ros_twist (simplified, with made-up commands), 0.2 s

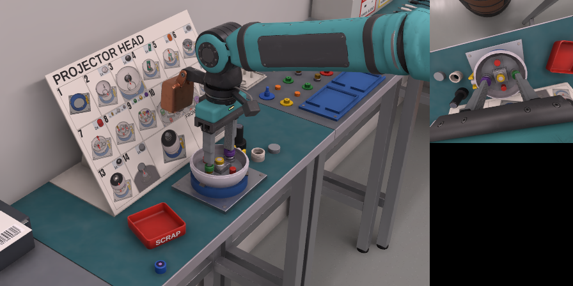R 654 51 86, -1 5 -100, -12 99 5, 59. Camera -72 837 803, 57 -61 -55, -73 -69 1

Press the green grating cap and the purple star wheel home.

twist: {linear: {x: -0.002, y: 0.000, z: -0.029}, angular: {x: 0.00, y: 0.00, z: 0.00}}
gripper: {position: 0.059}
